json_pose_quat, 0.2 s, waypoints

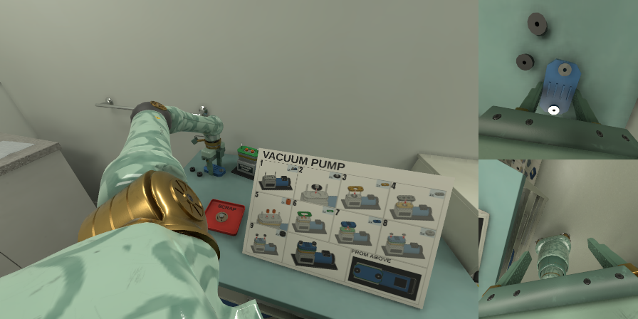R 448 -157 1022, 0 0 -100, 0 -100 0, 110. L 275 739 866, 0 1 -100, 79 61 0, 55. Base. Head 67 33. Camera 117 82 1354, 33 77 -55, 92 -39 0
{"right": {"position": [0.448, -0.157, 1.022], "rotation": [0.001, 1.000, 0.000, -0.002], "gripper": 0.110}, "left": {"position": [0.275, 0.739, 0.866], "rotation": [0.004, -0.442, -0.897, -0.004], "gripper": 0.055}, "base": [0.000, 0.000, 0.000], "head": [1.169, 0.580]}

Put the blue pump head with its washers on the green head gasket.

{"left": {"gripper": 0.047}}
